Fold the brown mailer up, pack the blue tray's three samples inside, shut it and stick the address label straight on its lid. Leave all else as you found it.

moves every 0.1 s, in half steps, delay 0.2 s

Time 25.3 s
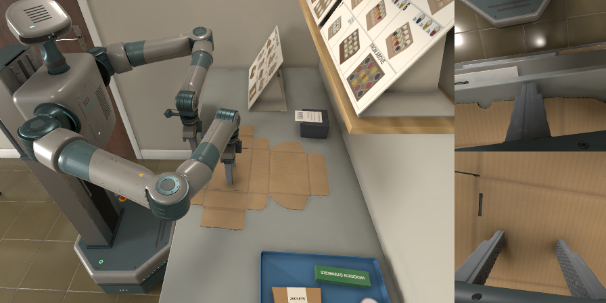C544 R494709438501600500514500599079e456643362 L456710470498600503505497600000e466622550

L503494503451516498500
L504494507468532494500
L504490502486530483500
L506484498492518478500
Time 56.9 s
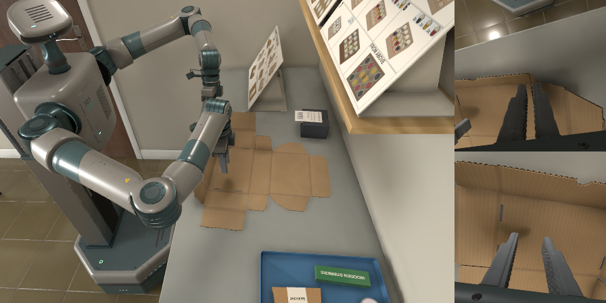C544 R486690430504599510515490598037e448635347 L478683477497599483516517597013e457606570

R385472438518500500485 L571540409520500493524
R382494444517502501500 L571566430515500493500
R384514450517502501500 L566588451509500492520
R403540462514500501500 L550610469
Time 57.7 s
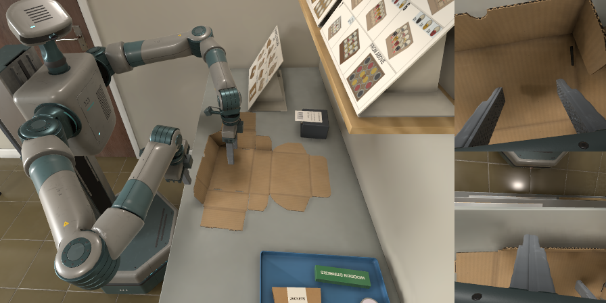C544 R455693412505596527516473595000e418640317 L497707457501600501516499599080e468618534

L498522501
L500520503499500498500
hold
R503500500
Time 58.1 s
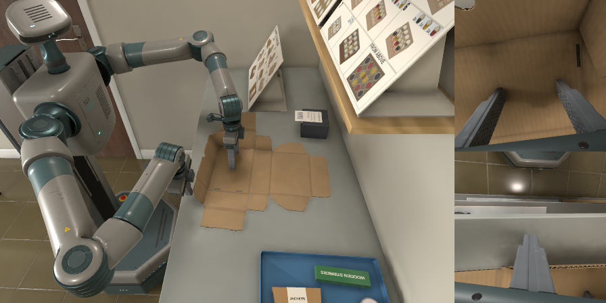C544 R456704412505596527516473595000e416645317 L497710457502600500517500599079e468620534

hold
hold
hold
hold
hold
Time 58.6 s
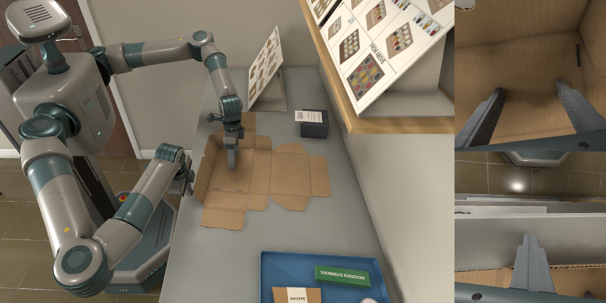C544 R456704412505596527516473595000e417645317 L497710457501600500517500599079e468620534

R503500500
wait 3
R528486486
R556472473500498500500
R578460474
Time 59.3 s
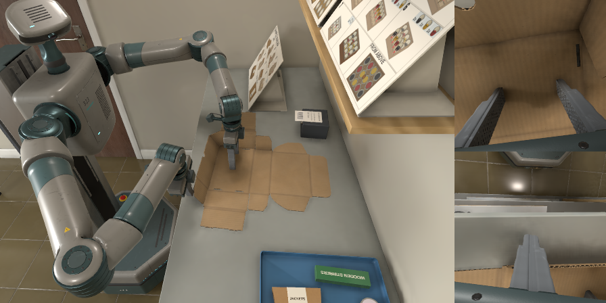C544 R456704411505596527516473595000e417645317 L497710457501600500517500599079e468620534

R581460490503498500500
R581468517507500499500
R581480538513500497500
R571494560517500496500
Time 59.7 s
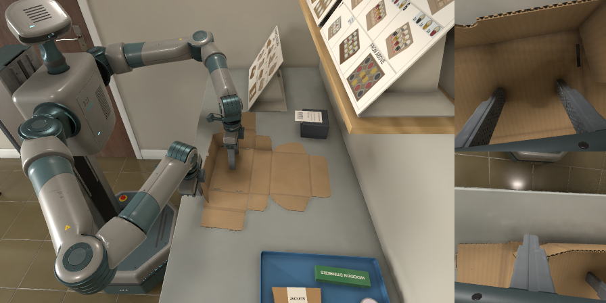C544 R469698408504596528515472595000e421643320 L497710457501600500517500599079e468620534

R557508572519502494500e542520535
R533520580517502496500 L498520501
R513528579516502494500
R491530572512500495500
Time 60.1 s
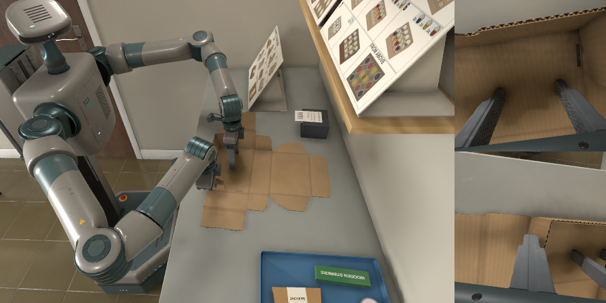C544 R481698420506592538515461591000e428646326 L497710457501600500517500599079e468620534

R478530559
R473524545
R478516530
R502494506
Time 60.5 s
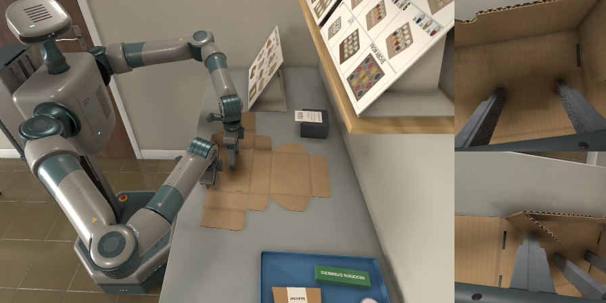C544 R478703430507590543514457589000e430650329 L497710457501600500517500599079e468620534

R528470483
R550444459497500503500
R562436443491500502500
R581456437483498504500
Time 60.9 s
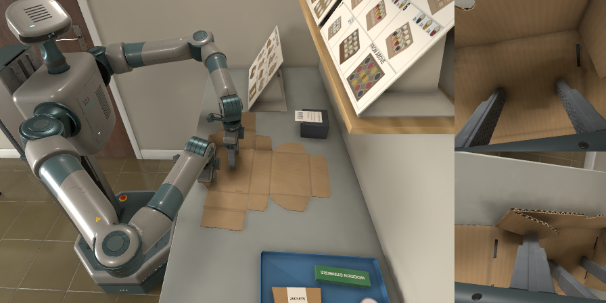C544 R479701430508590543514457589000e431649329 L497710457502600500517500599079e468620534

R598488436473494505500
R600514426467492508500
R593524411463492509500
R580526393461494507500e540472540
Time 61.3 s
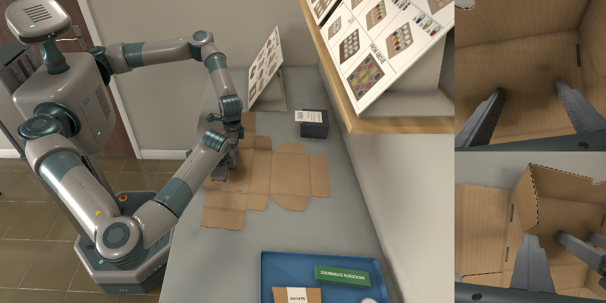C544 R494695420504594533513466593000e438643335 L497710457502600500517500599079e468620534

R569528384461494507500e532472533
R563532381463494506500
R554538389466494506500
R540542418474494504500
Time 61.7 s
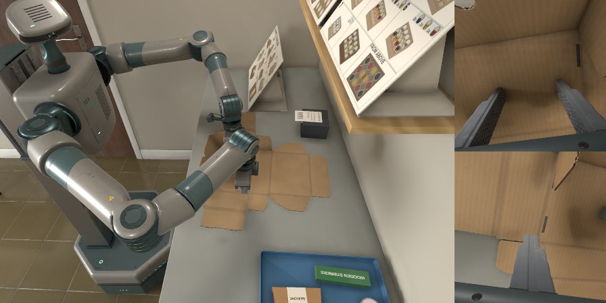C544 R508700403499599513510487599000e444639341 L497710457502600500517500599079e468619534

R523544448483496502500
R510532478
R503518492
hold
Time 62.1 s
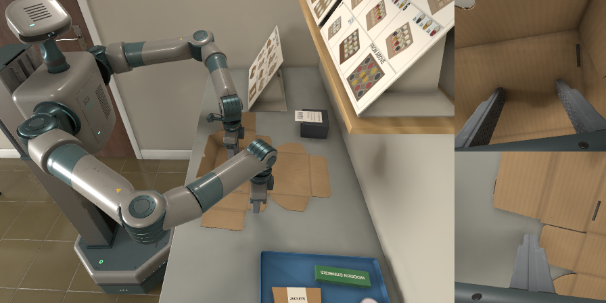C544 R515706390496600500507501600000e446639344 L497710457501600500517500599079e468619534

hold
hold
hold
R501506504 L498522501
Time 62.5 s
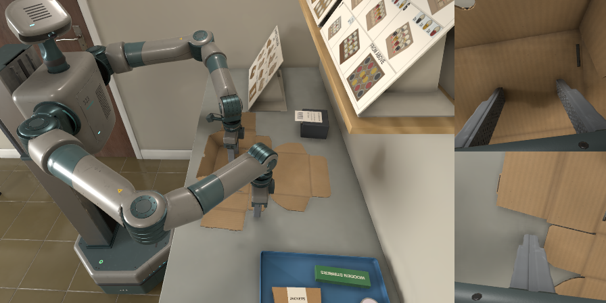C544 R515708389497600498507502600000e446640344 L497710457502600500517500599079e468619534

R501512507500498500500 L498526501
R501518507
R500516503
R500512500
hold
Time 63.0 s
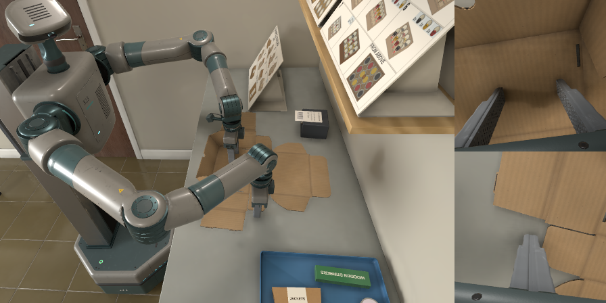C544 R515710390497600498506502600000e446641345 L497710457502600500517500599079e468619534

hold
R501504504
R502502509
R503500516
R504502520
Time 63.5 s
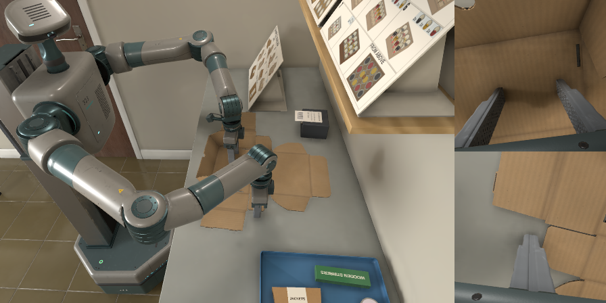C544 R515710390497600498506502600000e446641345 L497710457502600500517500599079e468620534

R502500517
R502500511500500497500
R501500507501500486500
R501498507502500472500
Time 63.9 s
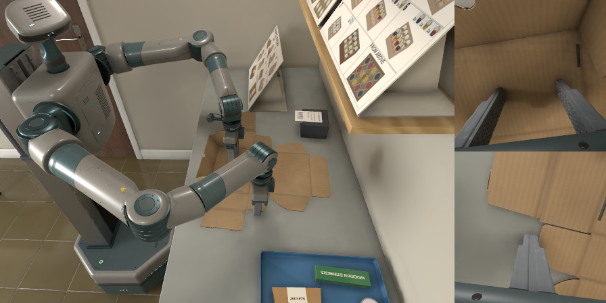C544 R516710392497600498507502600000e447641346 L497710457501600500517500599079e468620534

R501496507500500460500 L498526501
R501494507499500459500
R499496508501508470500
R498496510505516485500
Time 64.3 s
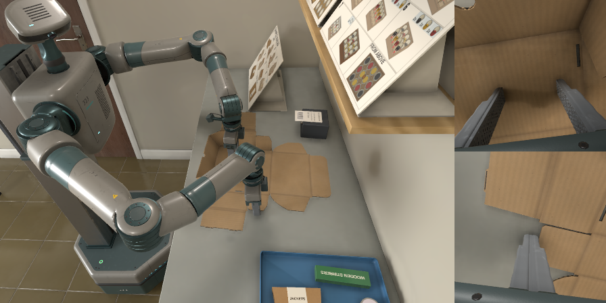C544 R516710392516599497508502600000e441642338 L497710457502600500517500599079e468620534

R498496510509522495500
R495496510510522499500
R498492510516516497500
R498486510523508496500
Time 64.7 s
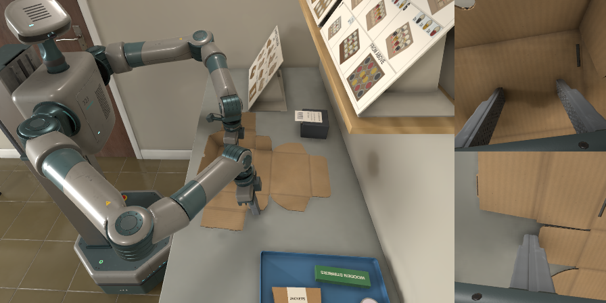C544 R516709392523597498519498598000e439642336 L497710457501600500517500599079e468620534

R498476513527502495500
R499470514529500493500
R499476514
R499486511511500498500
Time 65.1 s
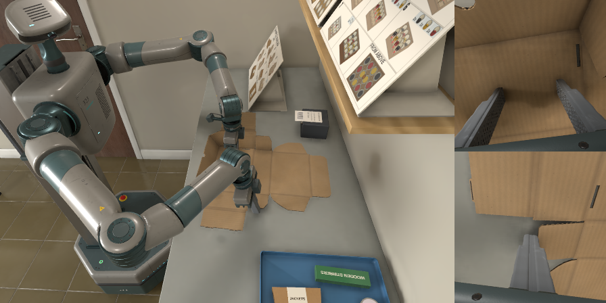C544 R516706393526596510522484596000e434643331 L497710457501600500517500599079e468619534

hold
hold
hold
R500486516507498499500
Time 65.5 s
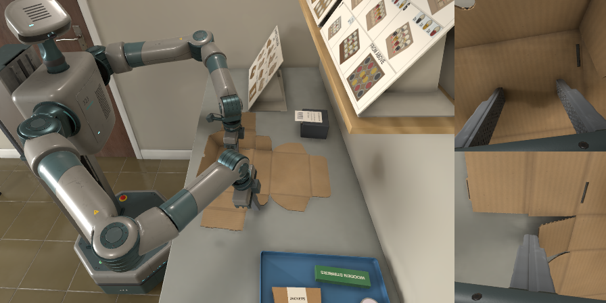C544 R516704394527595514522480595000e433643330 L497710457501600500517500599079e468620534

R500472524511498498500
R503460534513498497500
R506460543511498501500
R509466553511488512500
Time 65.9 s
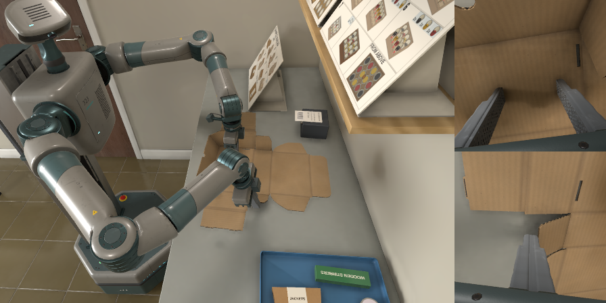C544 R516700397528594519521475594000e432642329 L497710457502600500517500599079e468620534

R514474562508480522500
R516482571506480522500
R515490575
R515502575
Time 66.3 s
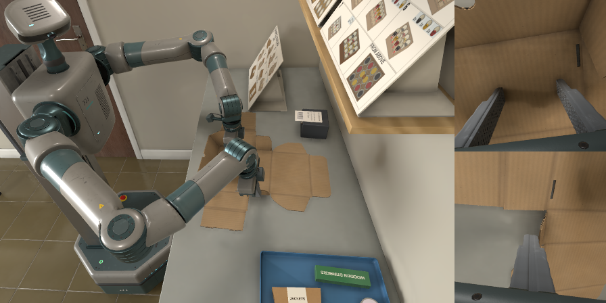C544 R518696406517595525516473595000e440641337 L497710457502600500517500599079e468620534

R512516572
R512530566
R510542560
R508548546
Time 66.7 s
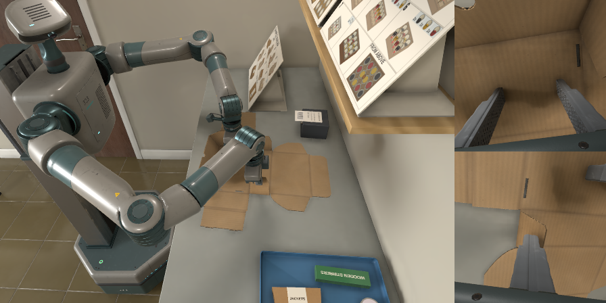C544 R519697418515596525515473595000e446642345 L497710457502600500517500599079e468619534

R506550534497500500500
R504542520
R502532511
hold
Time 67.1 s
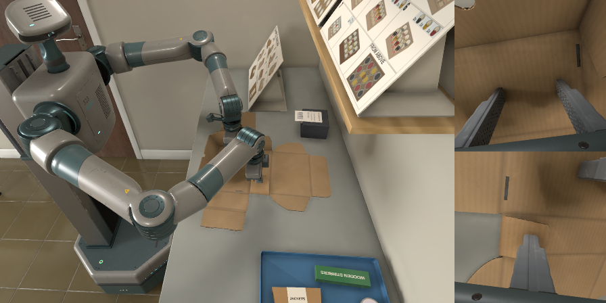C544 R520705424515596524515474595000e449646350 L497710457502600500517500599079e468619534

R500504503
R499476498498500501500
R498446494496500501500
R497410481493500501500
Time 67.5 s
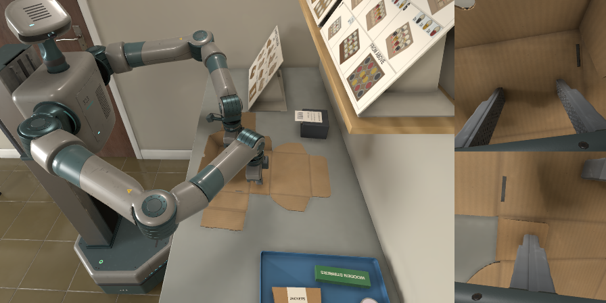C544 R520707425515596523515475596000e449646351 L497710457502600500517500599079e468619534

R495392470491506505500
R494412468492530518500e519434515
R492442473492560533525
R491470481491584545500
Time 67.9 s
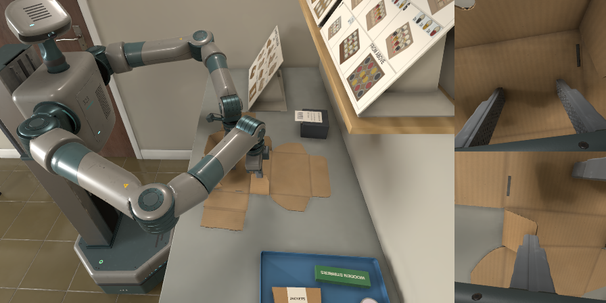C544 R520691421513597519520479596000e450637350 L497710457502600500517500599079e468620534

R491478484491596550538
R490482482492600552500
R490480482492602552525
R490482482492602552500
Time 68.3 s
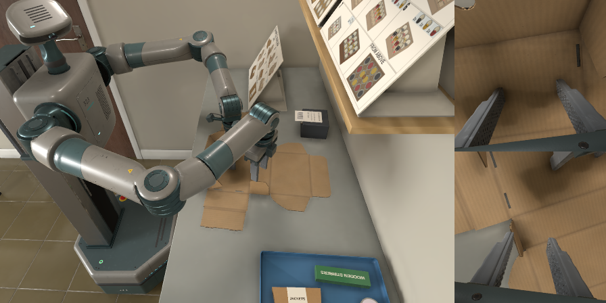C544 R518686417493599512569496572051e456631359 L497710457502600500517500599079e468620534

R490482482492600552525e525486553 Le502516499
R490482482492596552500e521488545 Le502518499
R491486484493590546525
R492522488495562531500
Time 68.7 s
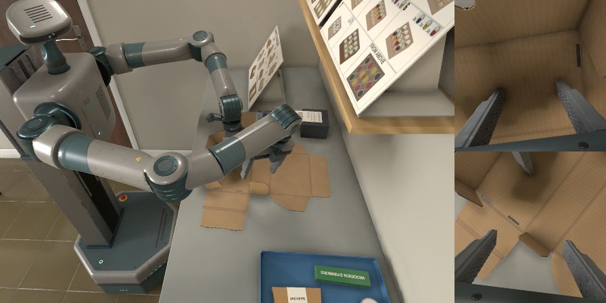C544 R517683414471594518594525521101e459628367 L497710457502600500517500599079e468620534

R495562494498532515500
R495578497
R496568501
R490540504
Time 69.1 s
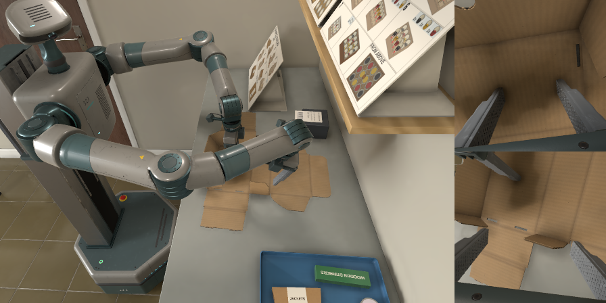C544 R516690412464590525592539494126e460633369 L497710457502600500517500599079e468620534

R483516504
R478494506502502493500
R474482507504504486500
R467472508507506478500
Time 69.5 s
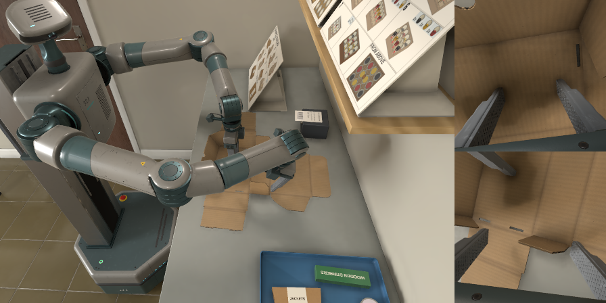C544 R514695413465590525592538494126e458636365 L497710457502600500517500599079e468620534

R455466510510506472500
R442468513513508470500
R434474515515508468500
R428484518517508474500
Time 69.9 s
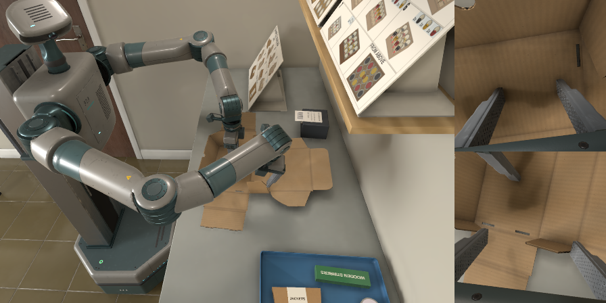C544 R508689414481593531597522492127e449635348 L497710457501600500517500599079e468620534

R426490519518506484500
R429500519516502494500
R432506519
R438514517
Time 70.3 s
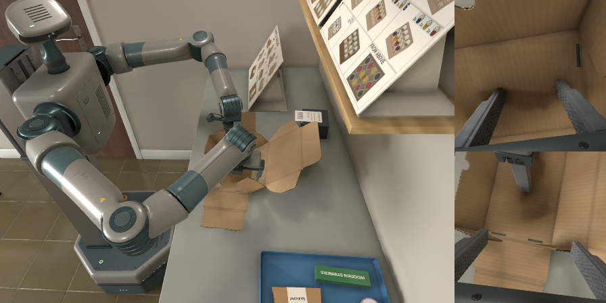C544 R495686416497591541599508489126e437637333 L497710457502600500517500599079e468620534

R448520513
R461526510498502501500e487504488
R474528507497504497500
R490526504
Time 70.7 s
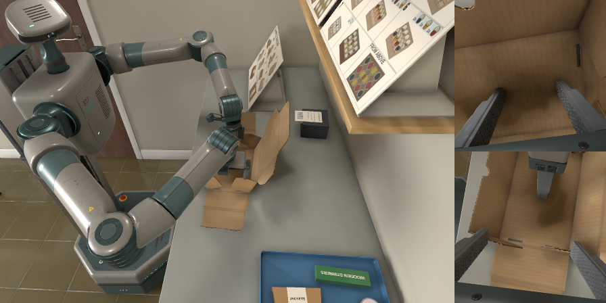C544 R488688418498591542599507489126e432638329 L497710457502600500517500599079e468620534

R503524500500502503496
R513524497500502506500
R517526496500502506490
R519530497498502501500
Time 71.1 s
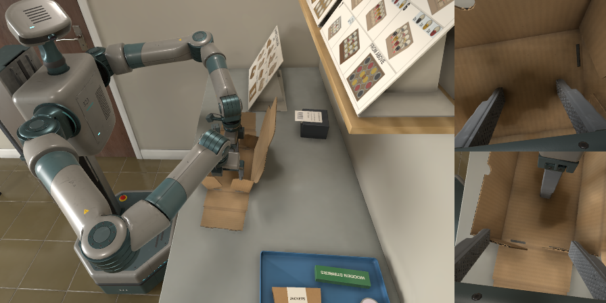C544 R487689418503591541599502487121e431638327 L497710457502600500517500599079e468621534

R517530498496504498482
R513534497497504500500
R507528499497504500479
R504528499
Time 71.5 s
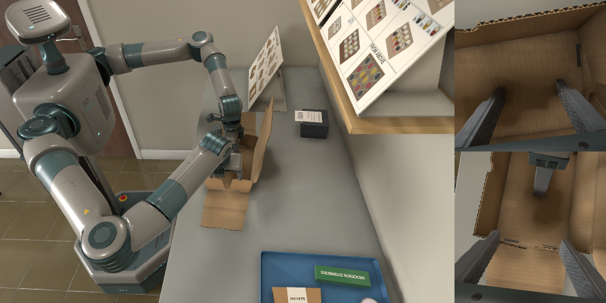C544 R490690418507591541599499486091e431639327 L497710457502600500517500599079e468621534

hold
hold
R500520500
R497520500498500504495
hold
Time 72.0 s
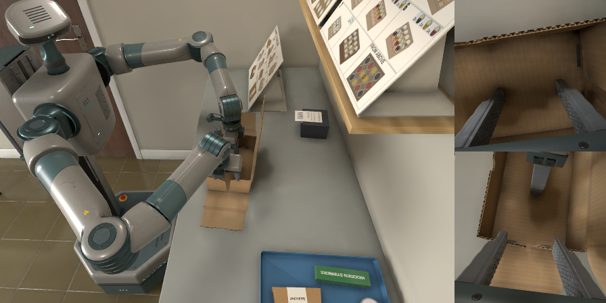C544 R490691418508591541599498485070e430639327 L497710457502600500517500599079e468621534

hold
hold
L498504501
L495478504
L485434507493500501500e494456532
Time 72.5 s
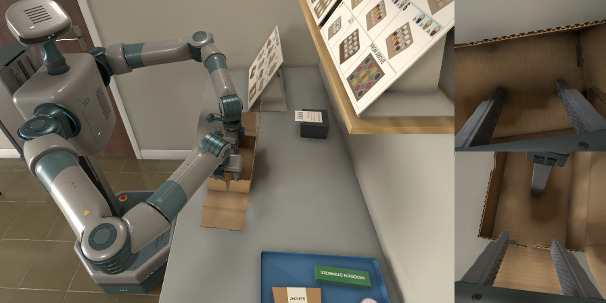C544 R490691418508591541599499485064e430639327 L497710457502600500517500599079e468620534

L471388515484500500468
L451374532480498501500
R497516503 L434390552479498503460
L419420581477498504472
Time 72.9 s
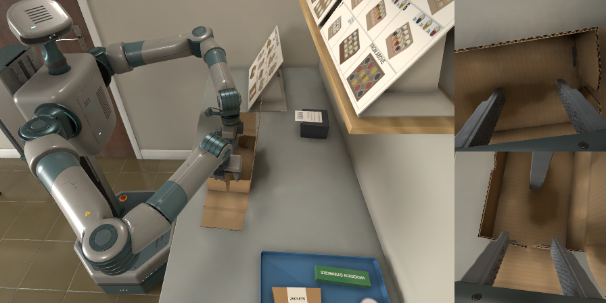C544 R490691418507591541599499485064e430639326 L494698458502600495517505599065e466611543

L411448604473500505460
L418478625467500508500
L430502638461500513500e410562714
L450526644455502515500e389590711
